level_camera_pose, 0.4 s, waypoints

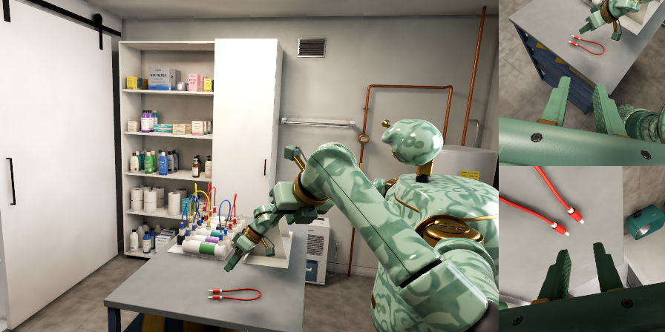R -43 525 1002, -54 84 -7, -28 -26 -93, 28. L 81 226 655, -27 67 69, 95 7 30, 29. Base. Camera 642, 1 17 98, 100 -4 0
R489631501446584493472474407028 L520557414473567569595507530029 B500500500

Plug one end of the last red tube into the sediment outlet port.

R483646498448586496509500400029
